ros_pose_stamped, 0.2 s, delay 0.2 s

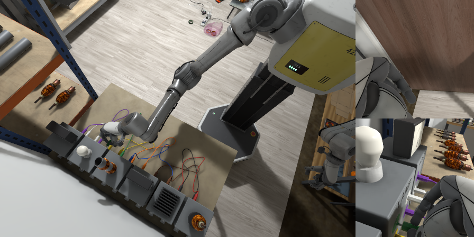R 664 -587 876, 41 -1 -91, -2 -100 0, 0, tips 18 40 122, 20 61 123, 7 49 68, -11 46 60. L 328 330 848, 12 -17 -98, -82 -57 0, 13, tips 16 -30 122, 18 -71 124, 7 -47 80, -11 -43 71. Base. Camera 739 -255 1720, -38 -13 -92, -48 87 8
right_pose: {position: {x: 0.6639, y: -0.5875, z: 0.8762}, orientation: {x: 0.978, y: -0.012, z: 0.210, w: 0.001}}
right_gripper: {position: 0.0000}
right_thumb: {thumb_x: 0.0180, thumb_y: 0.0402, thumb_z: 0.1221}
right_index: {index_x: 0.0203, index_y: 0.0612, index_z: 0.1232}
right_middle: {middle_x: 0.0066, middle_y: 0.0487, middle_z: 0.0677}
right_ring: {ring_x: -0.0107, ring_y: 0.0464, ring_z: 0.0601}
left_pose: {position: {x: 0.3278, y: 0.3298, z: 0.8482}, orientation: {x: 0.883, y: -0.458, z: 0.092, w: 0.050}}
left_gripper: {position: 0.0130}
left_thumb: {thumb_x: 0.0163, thumb_y: -0.0299, thumb_z: 0.1221}
left_index: {index_x: 0.0177, index_y: -0.0715, index_z: 0.1237}
left_middle: {middle_x: 0.0070, middle_y: -0.0466, middle_z: 0.0800}
left_ring: {ring_x: -0.0109, ring_y: -0.0433, ring_z: 0.0713}
base: {forward: 0.0000, left: 0.0000, turn_left: 0.000}

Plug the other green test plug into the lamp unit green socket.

right_pose: {position: {x: 0.6667, y: -0.5873, z: 0.8753}, orientation: {x: 0.978, y: -0.011, z: 0.209, w: 0.001}}
right_thumb: {thumb_x: 0.0220, thumb_y: 0.0692, thumb_z: 0.1071}
right_index: {index_x: 0.0253, index_y: 0.0342, index_z: 0.1052}
right_middle: {middle_x: 0.0066, middle_y: 0.0479, middle_z: 0.0683}
right_ring: {ring_x: -0.0107, ring_y: 0.0460, ring_z: 0.0604}
left_pose: {position: {x: 0.3280, y: 0.3298, z: 0.8482}, orientation: {x: 0.883, y: -0.458, z: 0.092, w: 0.050}}
left_gripper: {position: 0.0134}
left_thumb: {thumb_x: 0.0165, thumb_y: -0.0299, thumb_z: 0.1221}
left_index: {index_x: 0.0172, index_y: -0.0719, index_z: 0.1236}
left_middle: {middle_x: 0.0070, middle_y: -0.0468, middle_z: 0.0799}
left_ring: {ring_x: -0.0109, ring_y: -0.0432, ring_z: 0.0712}
base: {forward: 0.0002, left: 0.0000, turn_left: 0.000}
